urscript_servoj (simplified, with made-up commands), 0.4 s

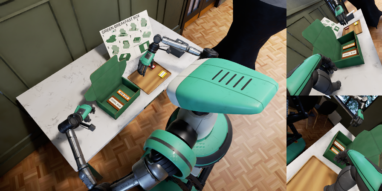R joints 46 59 -37 95 102 -83 -66, 465 -258 921, 0 1 -100, 2 100 1, 77, tips 15 1 124, 21 93 126, 4 93 125, -13 94 122, -27 92 108. L joints 43 59 -34 99 98 -65 -45, 505 220 941, 7 -15 -99, -40 90 -17, 30, tips 15 -25 124, 21 -70 125, 4 -69 125, -13 -70 121, -28 -72 109. Torso joints 263. Base. Camera 28 409 1864, 30 -44 -85, -80 -60 3
right: servoj([0.8108, 1.0326, -0.6395, 1.6508, 1.7736, -1.4563, -1.1467])
right: rq_move(50)
right: set_thumb([0.015, 0.001, 0.124])
right: set_index([0.021, 0.093, 0.126])
right: set_middle([0.004, 0.093, 0.125])
right: set_ring([-0.013, 0.094, 0.122])
right: set_little([-0.027, 0.092, 0.108])
left: servoj([0.7460, 1.0338, -0.5849, 1.7352, 1.7188, -1.1413, -0.7863])
left: rq_move(176)
left: set_thumb([0.015, -0.025, 0.124])
left: set_index([0.021, -0.070, 0.125])
left: set_middle([0.004, -0.069, 0.125])
left: set_ring([-0.013, -0.070, 0.121])
left: set_little([-0.028, -0.072, 0.109])
set_torso([0.263])
set_base([0.000, 0.000, 0.0000])

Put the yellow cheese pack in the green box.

right: servoj([0.5960, 1.2498, -0.5379, 1.6021, 1.9366, -1.4299, -1.3966])
right: rq_move(51)
right: set_thumb([0.015, 0.001, 0.125])
right: set_index([0.021, 0.092, 0.126])
right: set_middle([0.004, 0.093, 0.126])
right: set_little([-0.028, 0.095, 0.107])
left: rq_move(177)
left: set_index([0.021, -0.069, 0.125])
